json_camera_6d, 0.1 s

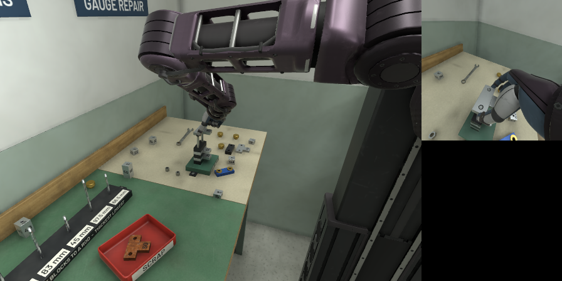R -27 -39 814, -45 71 54, 32 -44 84, 39, tips 13 4 104, 13 73 105, 5 38 53, -8 35 47, -18 35 43. Base. Camera 1344, 2 -88 -47
{"arm": {"position": [-0.027, -0.039, 0.814], "rotation": [-0.832, -0.555, 0.024, 0.319, -0.441, 0.839], "gripper": 0.039, "thumb": [0.013, 0.004, 0.104], "index": [0.013, 0.073, 0.105], "middle": [0.005, 0.038, 0.053], "ring": [-0.008, 0.035, 0.047], "little": [-0.018, 0.035, 0.043]}, "base": [0.000, 0.000, 0.000]}

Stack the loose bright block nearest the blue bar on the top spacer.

{"arm": {"position": [-0.026, -0.040, 0.814], "rotation": [-0.831, -0.556, 0.024, 0.319, -0.441, 0.839], "gripper": 0.024, "thumb": [0.014, 0.020, 0.104], "index": [0.014, 0.057, 0.104], "middle": [0.005, 0.038, 0.053], "ring": [-0.008, 0.035, 0.047], "little": [-0.018, 0.035, 0.043]}, "base": [0.000, 0.000, 0.000]}
